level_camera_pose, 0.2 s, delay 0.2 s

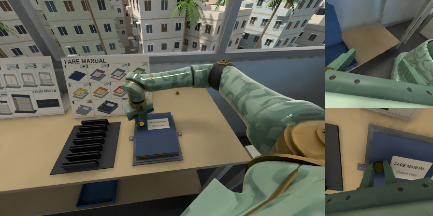R -96 448 369, -1 100 0, 86 0 51, 23. L -355 688 -22, 55 48 68, 78 -2 -62, 110. Base. Head -37 43. Camera 1303, 0 69 73, 100 0 0
R476612342499600500586500551023 L411672245555548568578498438110 B500500500 E500500

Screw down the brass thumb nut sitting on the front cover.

R476612342500600500598500520013
